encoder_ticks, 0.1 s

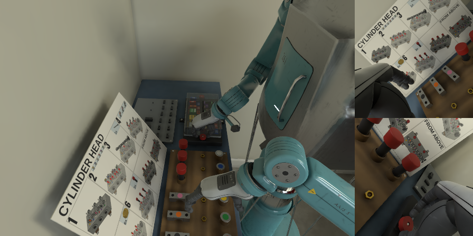R joints 13 16 -61 110 -19 -93 56, 327 -80 37, -5 -21 -98, 100 -1 -5, 17, tips 15 24 124, 15 69 125, 6 43 74. L joints -20 28 1 144 16 -83 22, 306 274 147, -3 0 -100, -100 0 3, 96, tips 15 12 123, 21 -106 124, 4 -106 125. Torso joints 415. Base. Camera 374 547 647, 6 -76 -64, -100 -8 0
2191,2230,1359,3303,1833,989,2680,17,15,24,124,15,69,125,6,43,74,1821,2370,2064,3685,2226,1108,2297,96,15,12,123,21,-106,124,4,-106,125,415,0,0,2048

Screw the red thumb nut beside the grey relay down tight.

2194,2232,1364,3301,1838,993,2677,16,16,24,124,15,68,125,6,44,74,1821,2370,2063,3685,2226,1108,2297,96,15,12,123,21,-106,124,4,-106,125,415,0,0,2048
